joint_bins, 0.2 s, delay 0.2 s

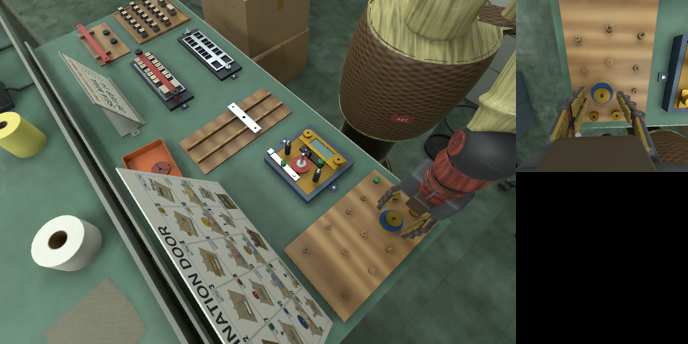R joints 4 18 38 97 0 27 33, 535 -33 57, 0 0 -100, -60 -80 0, 62. Torso joints 310. Base. Camera 784 -268 635, -44 -15 -88, -24 97 -4

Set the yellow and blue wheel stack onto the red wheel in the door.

128 131 130 126 128 125 128 120 128 128 128 128
